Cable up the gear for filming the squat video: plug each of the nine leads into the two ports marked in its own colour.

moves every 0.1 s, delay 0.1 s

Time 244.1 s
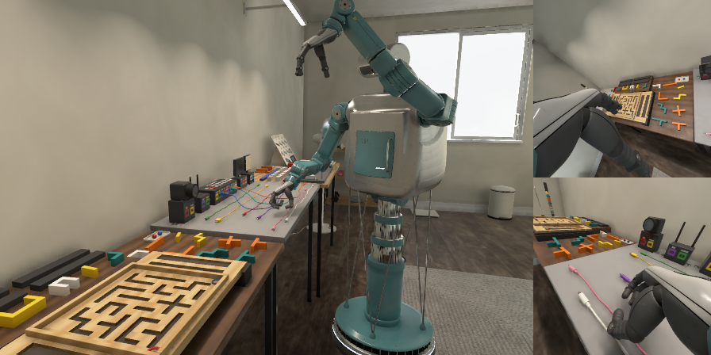C510 R521604614509584447401500484013t517527606i518567608m506543574e575563708 L541469533500600500583500556096t515512623i521394624m504394625e608473532

hold
R500496500
R500489500
R500479500
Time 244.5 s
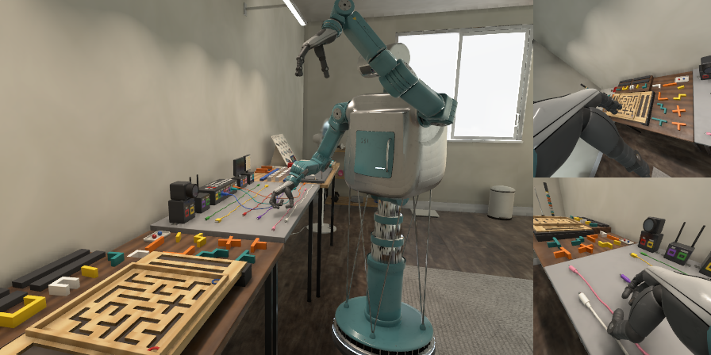C510 R521602614509584447401500484013t517527606i518567608m506543574e575562709 L541469533500600500583500556096t515512623i521394624m504394625e608473532

R500470500
R500461500
R500455500
R500458500
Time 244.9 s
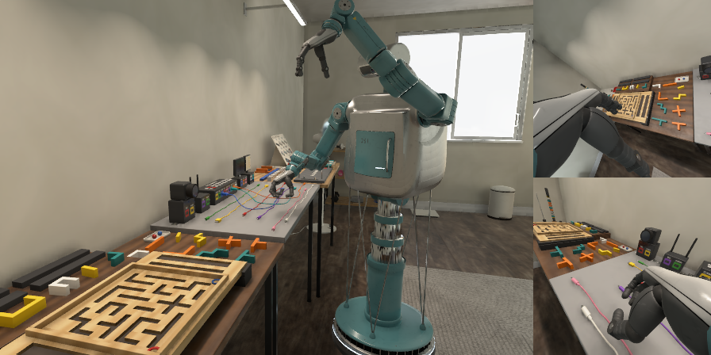C510 R521584614509584447401500484013t517527606i518567608m506543574e570560710 L541469533500600500583500556096t515512623i521394624m504394625e608473532

R499465500
R500476500
R500485500
R500493500499500500500
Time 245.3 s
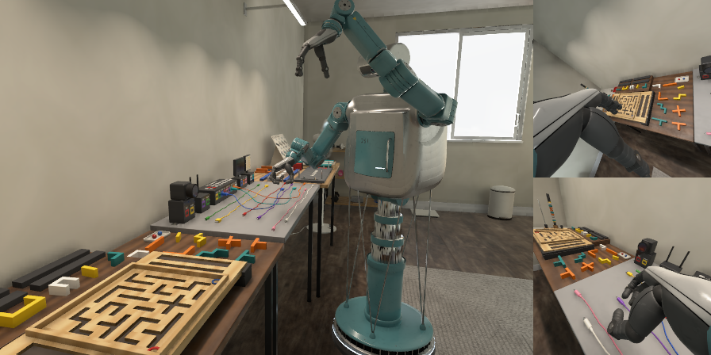C510 R521574614509584447401500484013t517527606i518567608m506543574e566558709 L541469533500600500583500556096t515512623i521394624m504394625e608473532

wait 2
R500500500
hold
R501502499500501500500
R504505498499505500500
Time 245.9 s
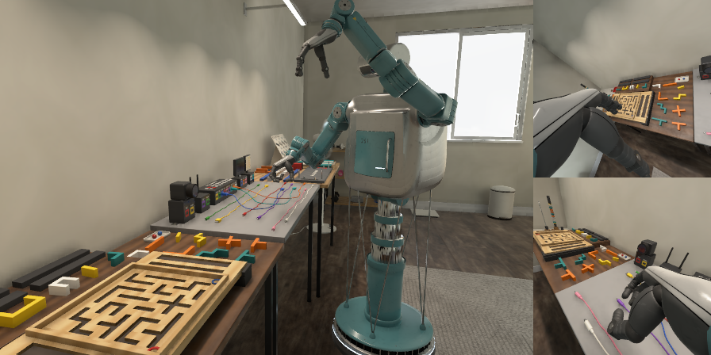C510 R521574614508584446401500484013t517527606i518567608m506543574e566558709 L541469533500600500583500556096t515512623i521394624m504394625e608473532

R507509496498510500500
R510511495497514500500e522517486
R512510496497517500500e528518484
R513506497496519500500e533519482
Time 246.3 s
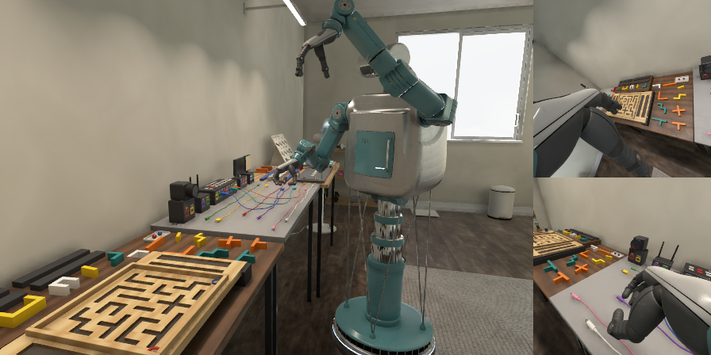C510 R525579612496581442400500507013t517527606i518567608m506543574e575565703 L541469533500600500583500556096t515512623i521394624m504394625e608473532

R512503499495518501500e533516482
R510501501495515501500e527512486
R506500501497511501500e518507490
Re509503494
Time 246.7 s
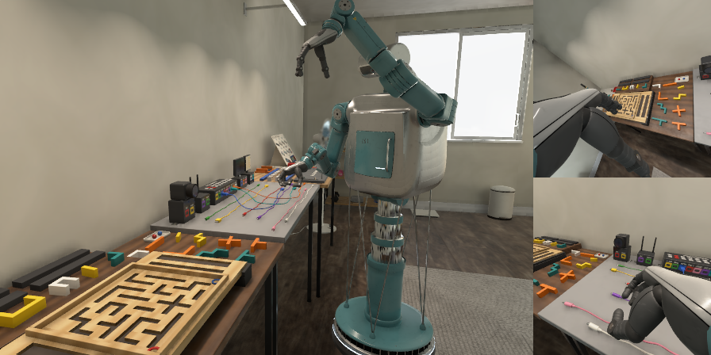C510 R528579612484578439403500526013t517527606i518567608m506543574e587570697 L541469533500600500583500556096t515512623i521394624m504394625e608473532

R501500500
hold
hold
R500504500
R500509500
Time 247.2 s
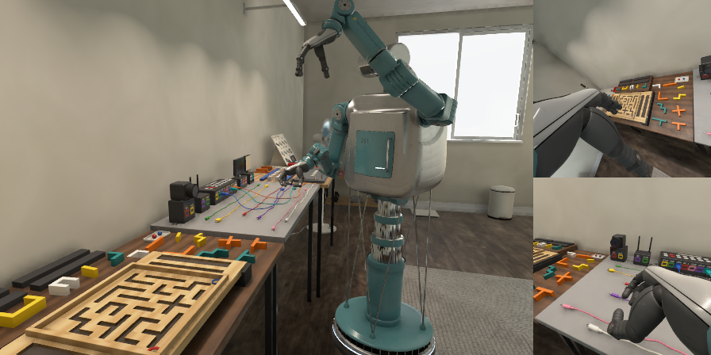C510 R528579612483578440404499527013t517527606i518567608m506543574e588570697 L541469533500600500583500556096t515512623i521394624m504394625e608473532

R500516500
R500522500
R500529500
R500532500499500499500e507499506
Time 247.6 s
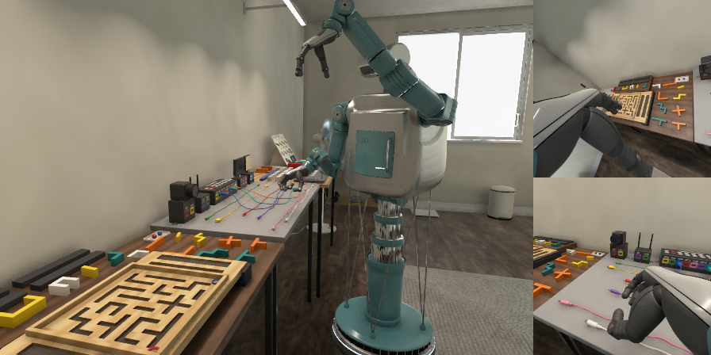C510 R528587612483578440404500526013t517527606i518567608m506543574e591570699 L541469533500600500583500556096t515512623i521394624m504394625e608473532

R499530500e505499504
R500526501e505499502
R500519500e504500500
R500512500e502500499
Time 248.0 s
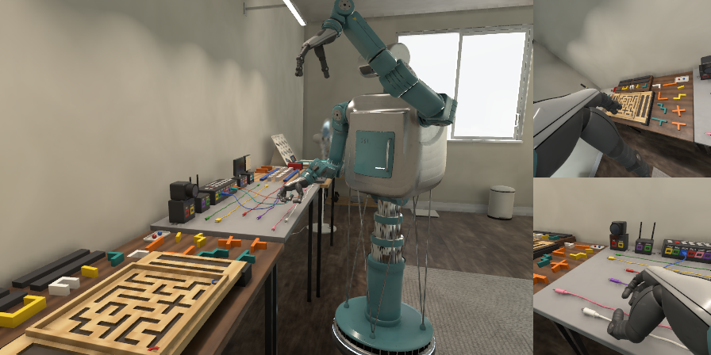C510 R528599612484578439404501526013t517527606i518567608m506543574e593570700 L541469533500600500583500556096t515512623i521394624m504394625e608473532

Re501500499
R500502500
hold
hold
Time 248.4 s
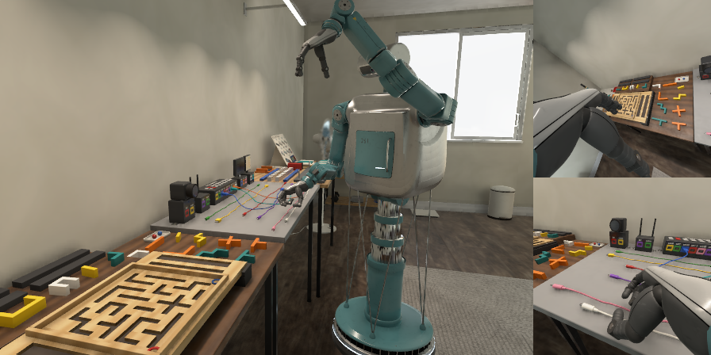C510 R528601612484577439404501526013t517527606i518567608m506543574e594570700 L541469533500600500583500556096t515512623i521394624m504394625e608473532

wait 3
R499501497
R498503493
R496507486
R495510480
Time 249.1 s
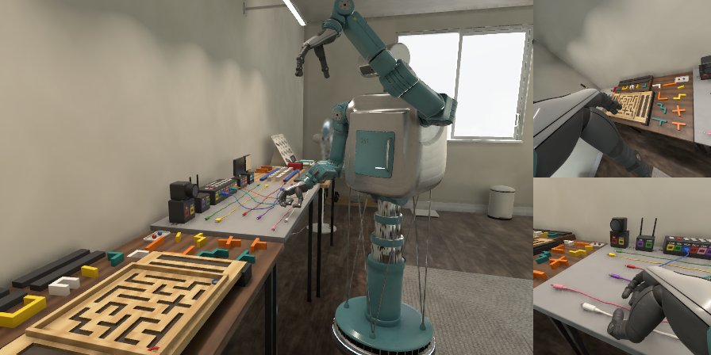C510 R527602610484578439404500527013t517527606i518567608m506543574e593571696 L541469533500600500583500556096t515512623i521394624m504394625e608473532

R494512477501500500500
R493512477
R493512479e492503480
R495512482
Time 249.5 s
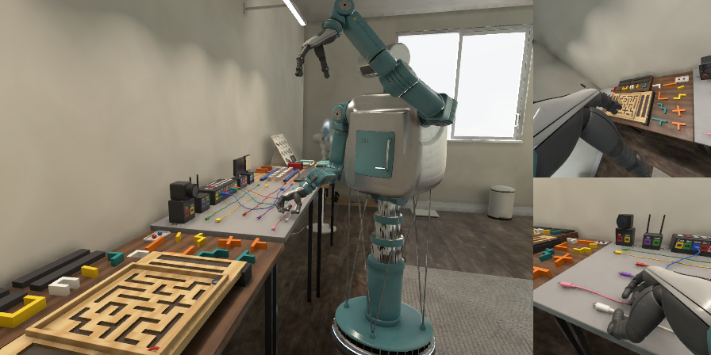C510 R524608599484578440404500527013t517527606i518567608m506543574e590573687 L541469533500600500583500556096t515512623i521394624m504394625e608473532

R496511488
R499509492500499500500
R499506496e496500499
R499504499e494499502
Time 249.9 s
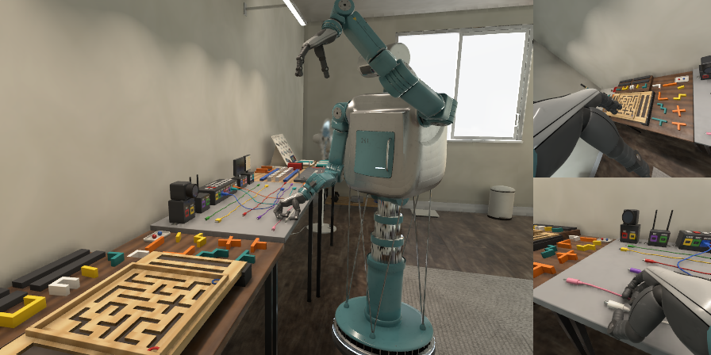C510 R523611595484578439403500526013t517527606i518567607m506543574e589573683 L541469533500600500583500556096t515512623i521394624m504394625e608473532

R500504500e495499502
hold
Ri499501501
Ri499501502
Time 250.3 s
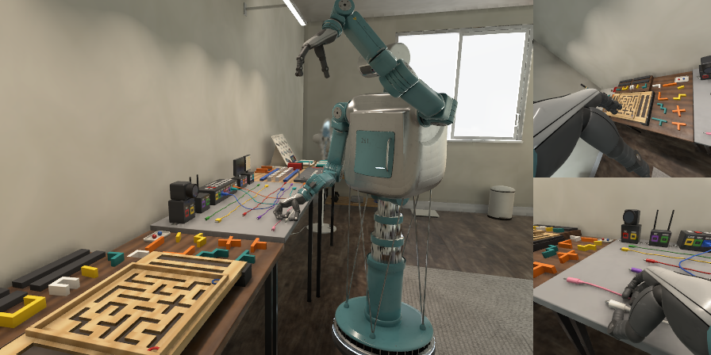C510 R523611595483578439403500526013t517527606i518566607m506543574e588573684 L541469533500600500583500556096t515512623i521394624m504394625e608473532

Rt500502500i499499501
Rt500505500i500496501
hold
Ri500501501
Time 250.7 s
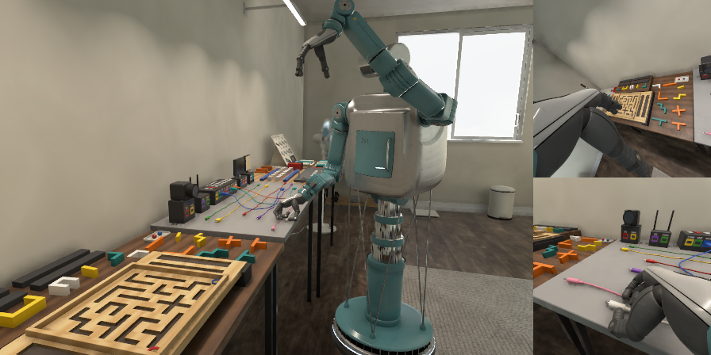C510 R523611595483578439403499526008t517531606i518565607m506543574e588573684 L541469533500600500583500556096t515512623i521394624m504394625e608473532

L500500500
Rt500502500
hold
Rt500502500
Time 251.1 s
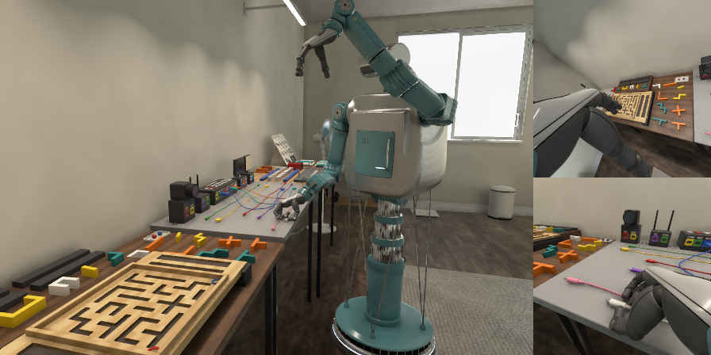C510 R523611595483578439403499526006t517533606i518566607m506543574e588573684 L541469533500600500583500556096t515512623i521394624m504394625e608473532

Rt500502500
hold
hold
Rt500501500
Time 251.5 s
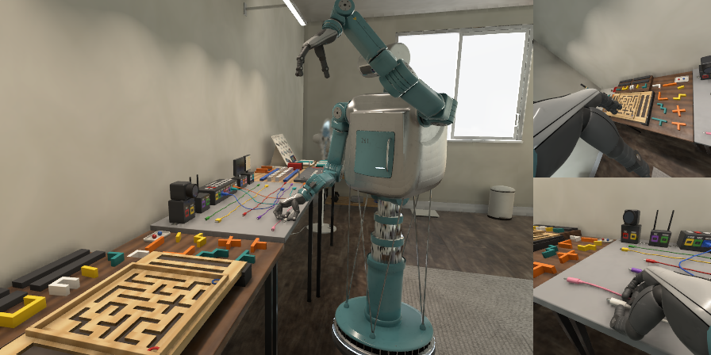C510 R523611595483578439403499526005t517535606i518566607m506543574e588573684 L541469533500600500583500556096t515512623i521394624m504394625e608473532

Rt500501500
Rt500501500
Rt501498499i500499500
Rt501505497i501493498m500500498
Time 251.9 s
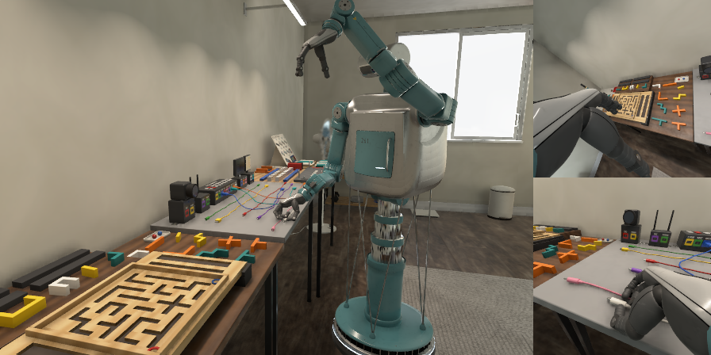C510 R523611595483578439403499526004t518535606i518566607m506543574e588573684 L541469533500600500583500556096t515512623i521394624m504394625e608473532

Rt502513492i502486494m500500497
Rt502518489i503482491m500500497
Rt502516490i503484492m500500497
Rt502516491m500500497
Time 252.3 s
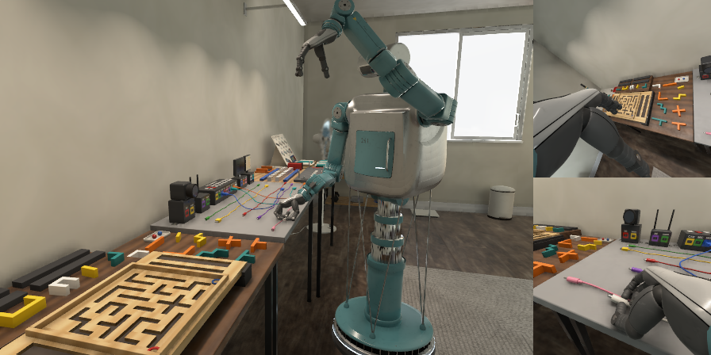C510 R523612595484578439403500526000t518539604i519561605m506543570e588573684 L541469533500600500583500556096t515512623i521394624m504394625e608473532

Rm500500497
R501501500t502516490i503483491m500500497
R501499501m500500497
R501495500
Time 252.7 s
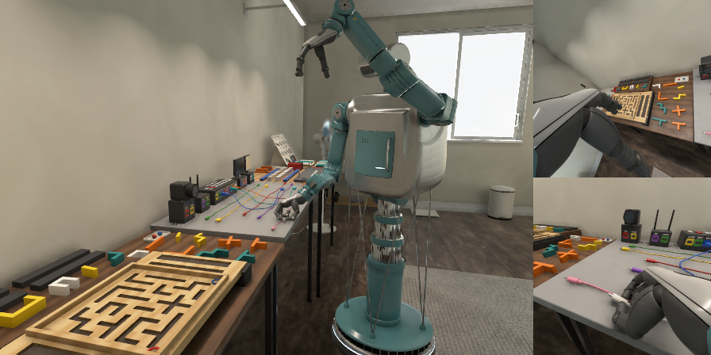C510 R523611595484578440403500526000t518540605i519561607m506543566e588573684 L541469533500600500583500556096t515512623i521394624m504394625e608473532

R500490500t503517488i503482489m500500497
R500485500
R500484500
R500486500m500501499
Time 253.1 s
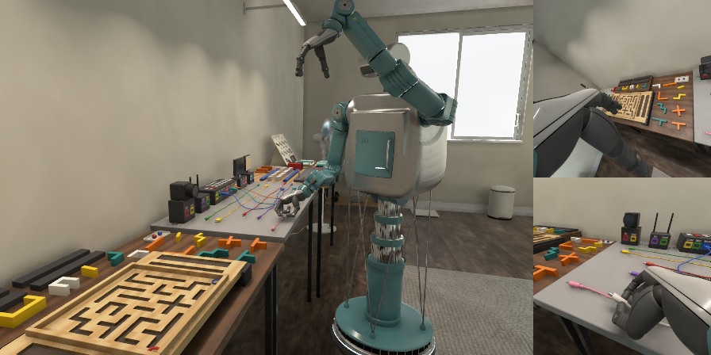C510 R523606595484578440403500526000t518540605i518560607m506544564e587573684 L541469533500600500583500556096t515512623i521394624m504394625e608473532

R499490500
hold
hold
R500500500
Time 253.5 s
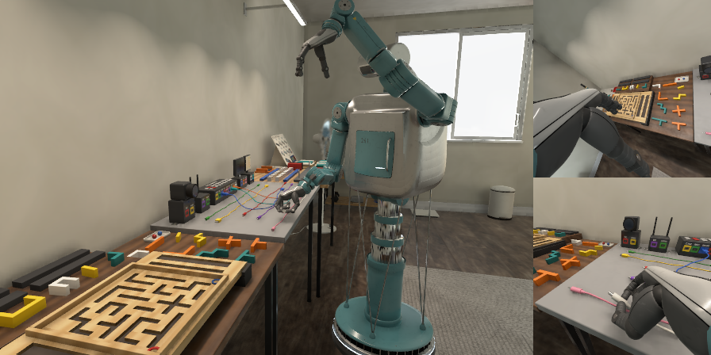C510 R523603595484578440403500526000t519540605i518560607m506544563e587573684 L541469533500600500583500556096t515512623i521394624m504394625e608473532

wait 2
R499497504499502500500
R497493509497504500500
R495488516495507500500e504499511
R493483523493510500500
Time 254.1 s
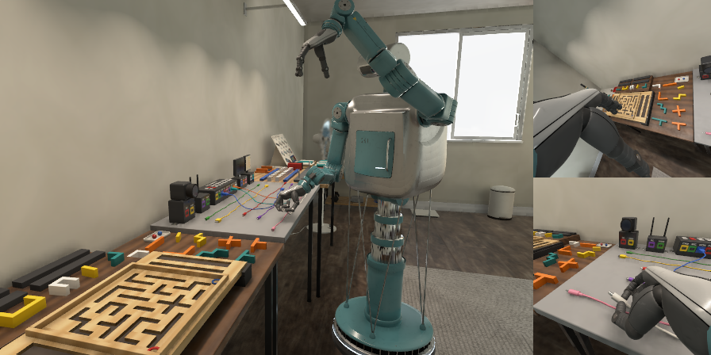C510 R522601598482576438404501530000t519540605i518560607m506544563e588573686 L541469533500600500583500556096t515512623i521394624m504394625e608473532

R490479530492513500500
R488477535491515500500
R487479537491516501500
R487482538492517501500e514498510
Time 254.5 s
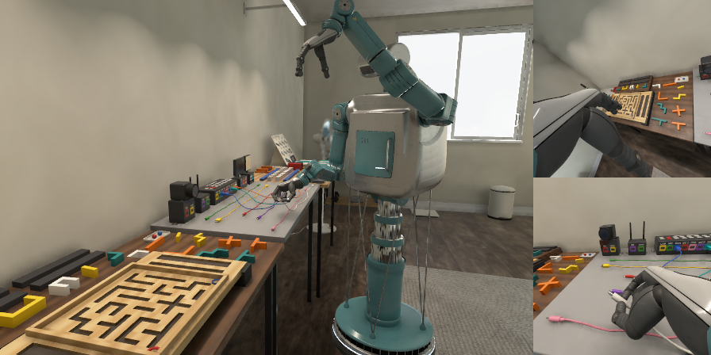C510 R517592611469568434412506547000t519540605i518560607m506544563e594572692 L541469533500600500583500556096t515512623i521394624m504394625e608473532

R487484538493518500500e512499508
R487486539493518500500e512499505
R486488539494518500500e513500502
R486489540494518500500e510500500
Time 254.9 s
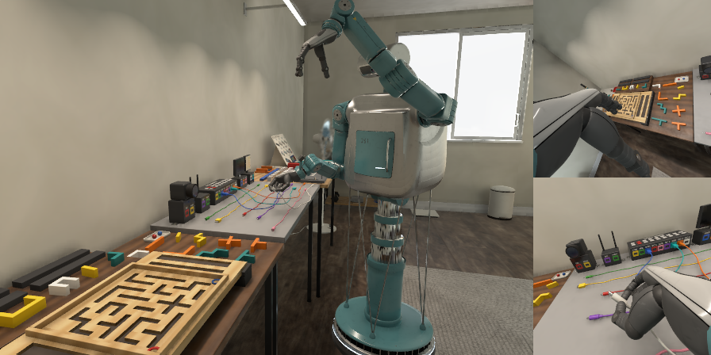C510 R511585628452561437427512567000t519540605i518560607m506544563e599572694 L541469533500600500583500556096t515512623i521394624m504394625e608473532

R486491541495518500500e505499501
R486495541497518498500e498499505
R485498542498518496500e494499503
R484500543498517495500e493500501
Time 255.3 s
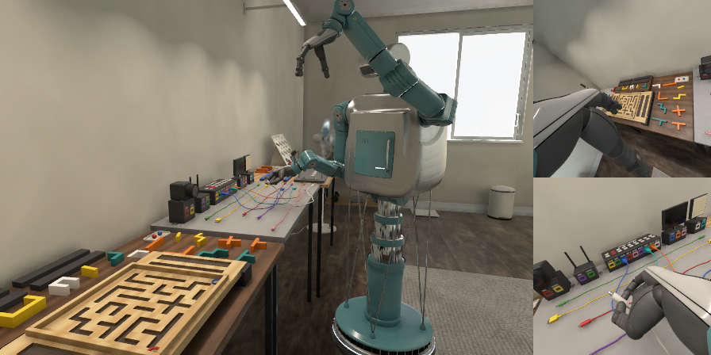C510 R505582646438559448447518583000t519540605i518560607m506544563e599571696 L541469533500600500583500556096t515512623i521394624m504394625e608473532

R484502545498517494500e493500499
R484503545498517494500e490500499
R484503545498516494500e488500499
R484503544497516494500e486500499
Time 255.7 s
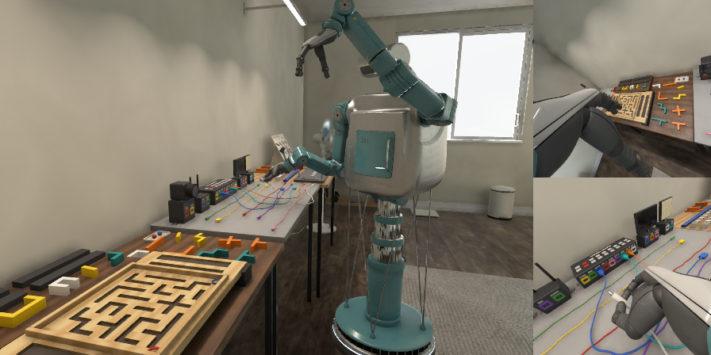C510 R497583668431563464474525593000t519540605i518560607m506544563e596571696 L541469533500600500583500556096t515512623i521394624m504394625e608473532

R484505544497515493500e484499500
R484506544497514493500e482498502
R484509545497511492500e481496506
R484511545497508490500e479494509
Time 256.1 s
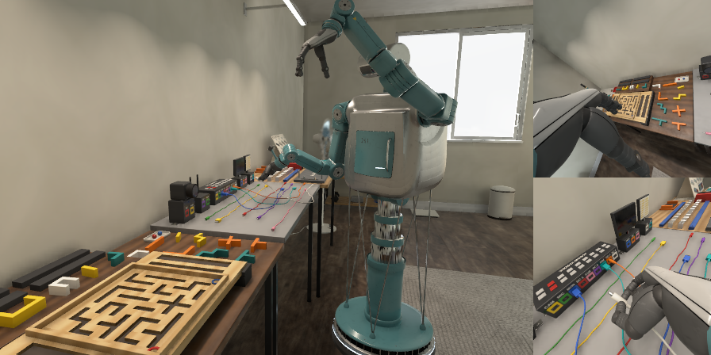C510 R491585685432568473493531595000t519540605i518560607m506544563e588570697 L541469533500600500583500556096t515512623i521394624m504394625e608474532

R484514544496506488500e478492512
R484516544496504488500e477490514
R484517545495503488500e476488515
R484517544495502488500
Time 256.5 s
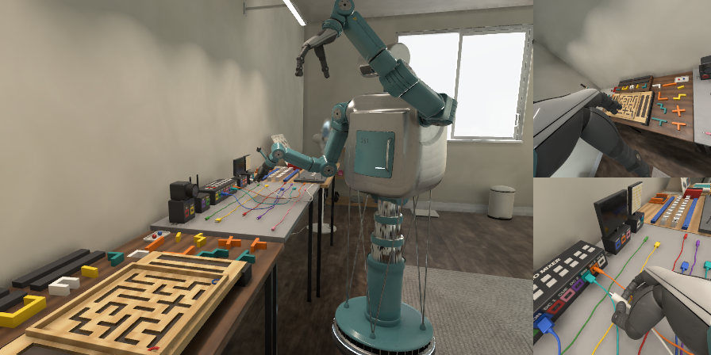C510 R484592704442577473506537593000t519540605i518560607m506544563e579566703 L541469533500600500583500556096t515512623i521394624m504394625e608473532

R484516541495502489500
R484516537496501490500
R484515530497501492500
R485514522498501495500
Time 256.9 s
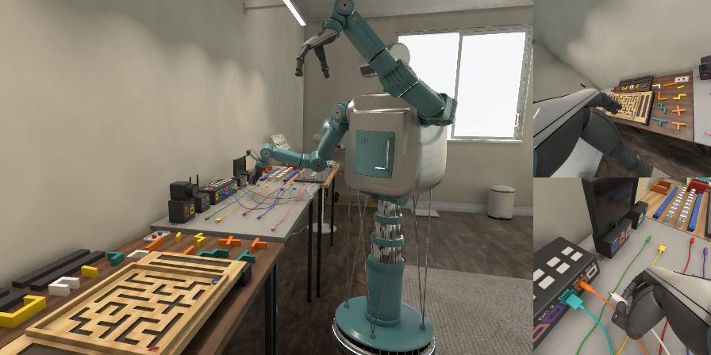C510 R478599720454583468514542590000t519540605i518560607m506544563e567560707 L541469533500600500583500556096t515512623i521394624m504394625e608473532

R487512513499501498500
R489509507
R492506503t501517488i504482489m500501500
R494503502
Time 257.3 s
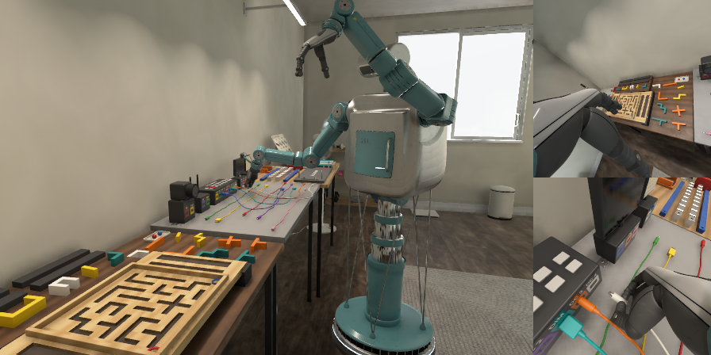C510 R472604725456584467517543589000t518540605i518560607m506545563e561557707 L541469533500600500583500556096t515512623i521394624m504394625e608473532

R498502501
hold
hold
hold
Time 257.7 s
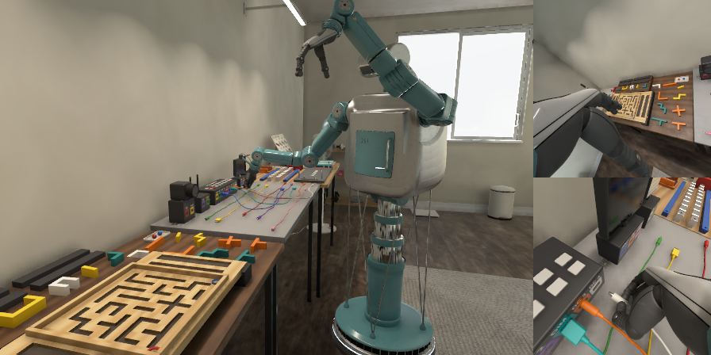C510 R472605726456584467517543589000t518540605i518560607m506545563e561556707 L541469533500600500583500556096t515512623i521394624m504394625e608473532

hold
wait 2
R498500500
R495500501500499501500
R492500501501498502500
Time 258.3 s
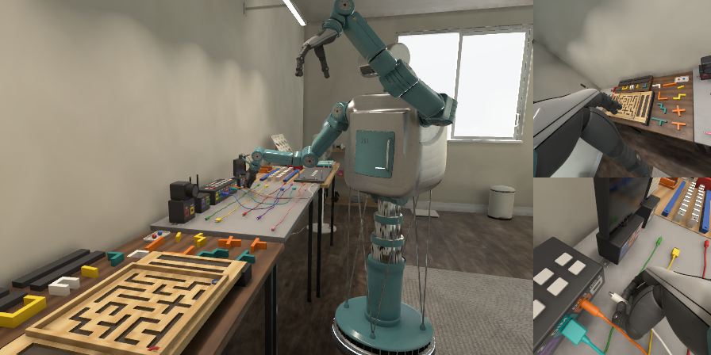C510 R471605726456584467516543589000t518540605i518560607m506545563e560556706 L541469533500600500583500556096t515512623i521394624m504394625e608473532

R491501502501498502500
R491501502501498502500
R492500502501499502500
R493500502
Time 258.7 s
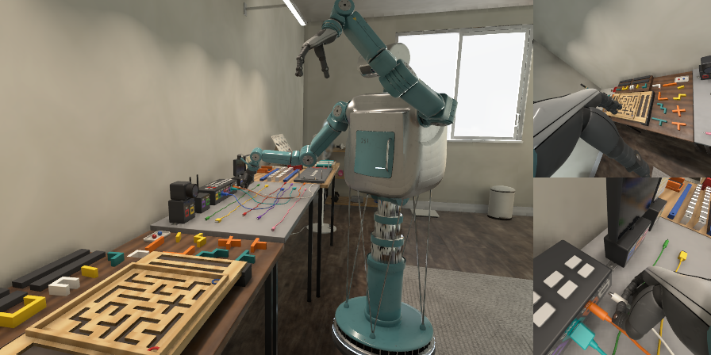C510 R467605727454583467512542590000t518540605i518560607m506545563e558555706 L541469533500600500583500556096t515512623i521394624m504394625e608473532

R495500502
R497499501499502500500
R497498500499504500500
R497497500499505501500
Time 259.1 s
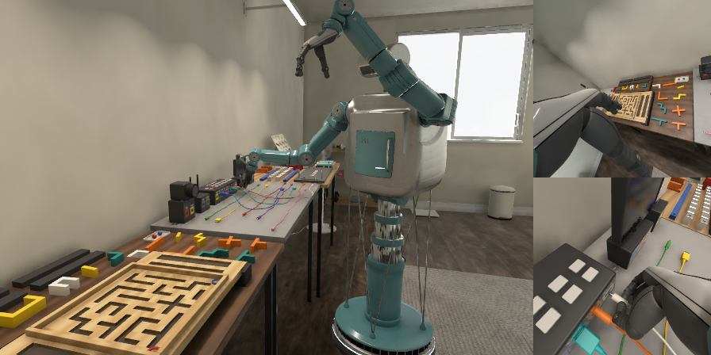C510 R466605727454583468515543589000t517540605i518560607m506545563e556554705 L541469533500600500583500556096t515512623i521394624m504394625e608473532

R497496500499504501500
R497497501499503500500
R497499501500502500500
hold
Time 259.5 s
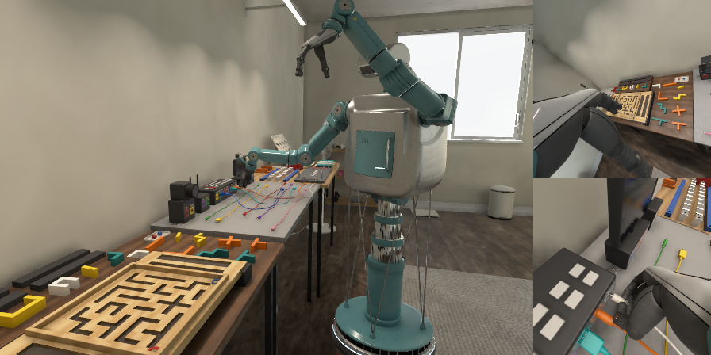C510 R465604727452582470519544588000t517540605i518560607m506545563e555553705 L541469533500600500583500556096t515512623i521394624m504394625e608473532

hold
hold
hold
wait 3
R498499500500501502500t504521484i505478484
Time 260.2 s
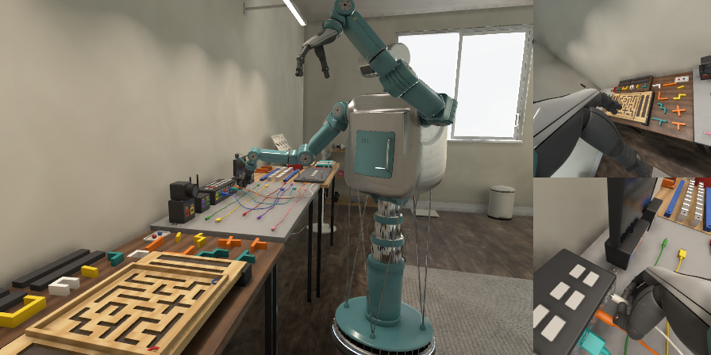C510 R465604727451582470519544588000t517540605i518560607m506545563e555553705 L541469533500600500583500556096t515512623i521394624m504394625e608473532

R498499500500503503500t504522483i505477483
R497498501501504504500
R496498501501504505500
R495497501501504506500t505522483
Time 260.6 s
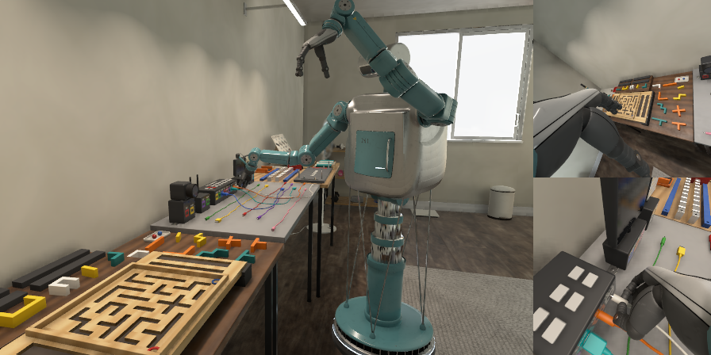C510 R464604727446580473521544587000t516541605i518561607m506545563e557555704 L541469533500600500583500556096t515512623i521394624m504394625e608473532

R494497501501504506500
R494496502502504505500
R493495502502503504500
R493495502501502503500
